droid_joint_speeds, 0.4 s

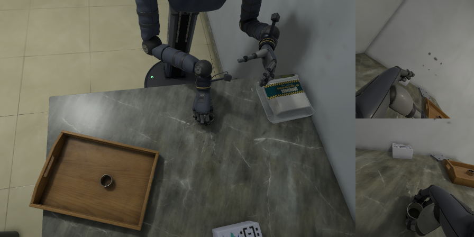R joints 18 -1 -37 100 161 75 -105, 566 10 22, 29 36 -88, 87 -48 9, 39, tips 15 20 124, 21 73 125, 4 75 126, -12 69 122, -28 71 109. L joints -4 16 2 135 -133 39 -124, 486 127 264, 42 -90 -9, -89 -39 -23, 96, tips 15 12 123, 21 -106 124, 4 -106 125, -13 -107 122, -28 -104 102. Torso joints 777. Camera 887 -264 899, -35 14 -93, 14 99 9

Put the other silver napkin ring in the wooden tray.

[0.10, 0.00, 0.07, 0.17, 0.10, 0.22, -0.13, 0.75, -0.002, -0.010, 0.004, 0.000, 0.000, 0.000, 0.000, 0.000, 0.000, 0.000, -0.004, 0.000, 0.000, -0.002, 0.000, 0.00, 0.00, 0.00, 0.00, 0.00, 0.00, 0.00, 0.00, 0.000, 0.000, 0.000, 0.000, 0.000, 0.000, 0.000, 0.000, 0.000, 0.000, 0.000, 0.000, 0.000, 0.000, 0.000, 0.000]
